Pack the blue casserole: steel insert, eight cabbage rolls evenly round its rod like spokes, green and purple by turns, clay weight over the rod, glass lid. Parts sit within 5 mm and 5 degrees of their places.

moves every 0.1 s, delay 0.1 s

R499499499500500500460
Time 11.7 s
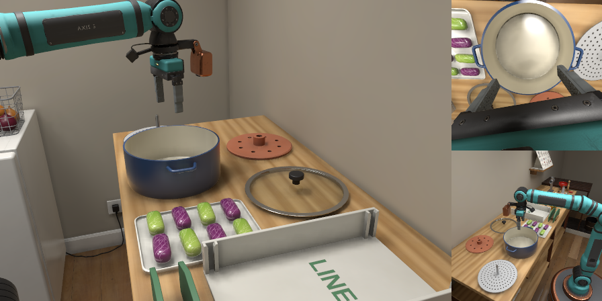C523 R456575506500600500447500585110

R497500504500499500460
R495502511500499500460
R492505521500495500463
R489508531500489500500
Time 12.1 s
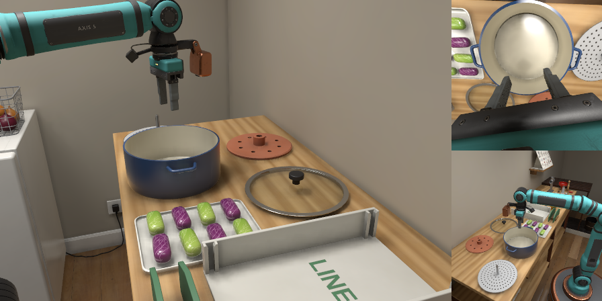C523 R455575508500600500446500584052

R487509538500483500500
R486510541500479500500
R485510542501477500500
R485511541501477500500
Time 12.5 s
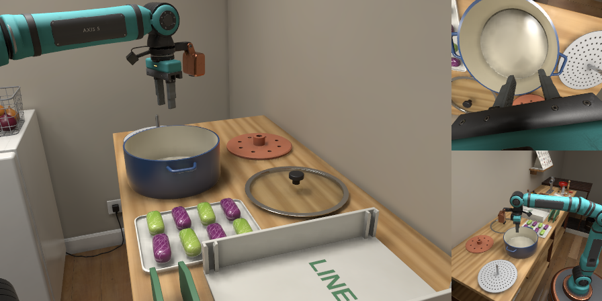C523 R452578520500600499431501573043

R485510541501477500500
R485510541500477500500
R486510541500476500500
R486511541500476500500
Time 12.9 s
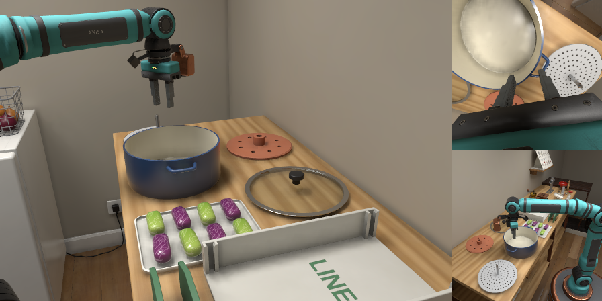C523 R447582534500600499414501552043

R486510540501476500500
R486510540501477501500
R486511540501477501500
R486511540500477500500
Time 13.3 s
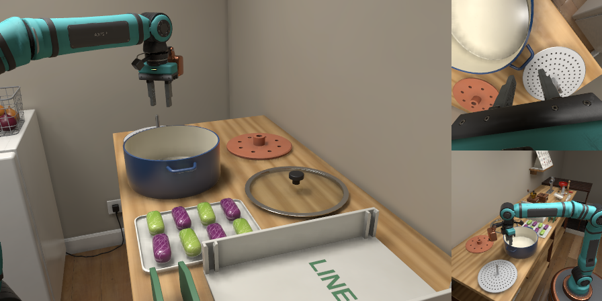C523 R443586547500600500404500527043

R486512541500476500500
R486512540500476500500
R486512540501476500500
R486513539501477501500
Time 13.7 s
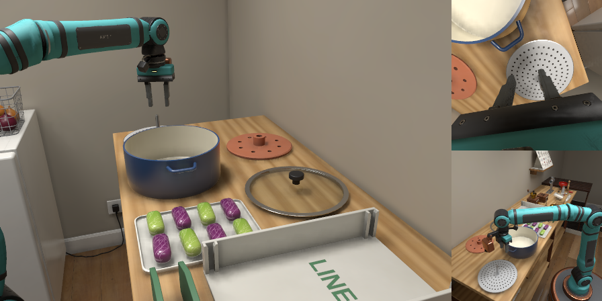C523 R438590561500600499400500500043

R486514539501478501500
R486517540500481500500
R488518535500486500500
R490518527500492500500
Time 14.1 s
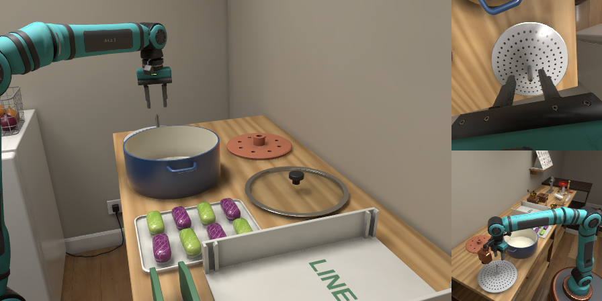C523 R434596575500600500403500475043

R494513516
R497507507501499500500
hold
hold
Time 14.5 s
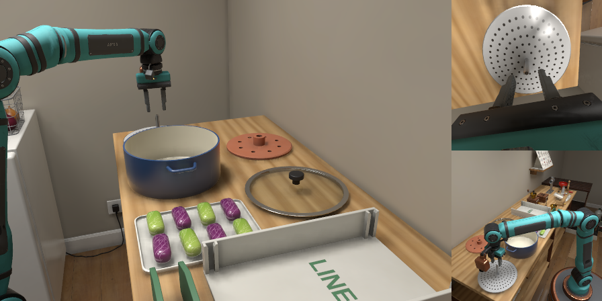C523 R432600580500600499404500471043

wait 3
R499498498
R499497497
hold
R500498498
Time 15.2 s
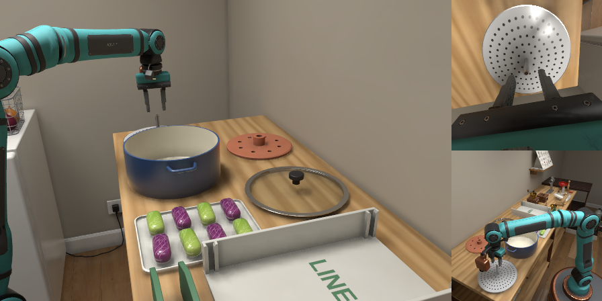C523 R432600580500600500404500471043

hold
hold
R500500499
R500504499
R500511499
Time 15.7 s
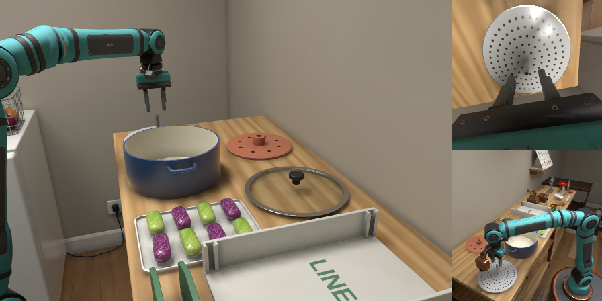C523 R432600580500600500404500471043

R500520499
R500527499
R500529499
R500527499
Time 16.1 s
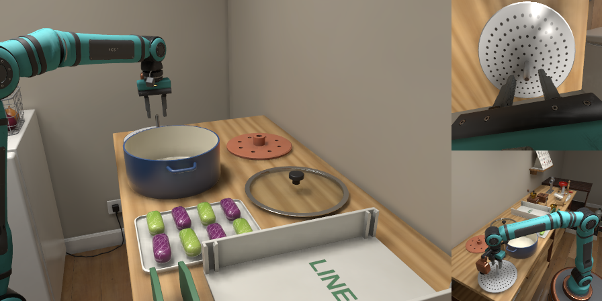C523 R432607580500600500404500471043

R500521499
R500515499
R500508498
hold
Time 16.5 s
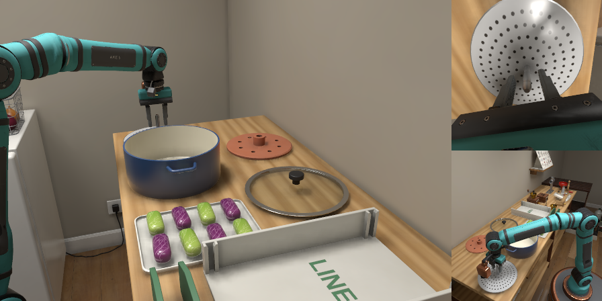C523 R432614580500600500404500471043

hold
hold
R499499499500500500460
R499499499500500500460
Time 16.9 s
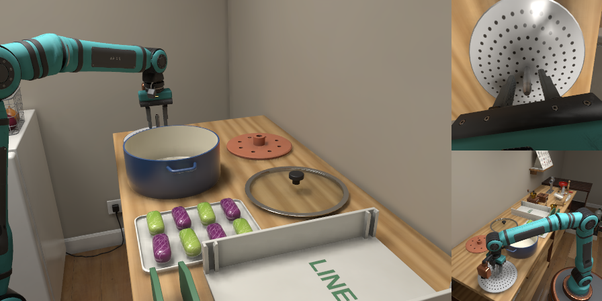C523 R432615580500600500404500471040

R499499499500500500471
R500498499
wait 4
R500490499
R500481499
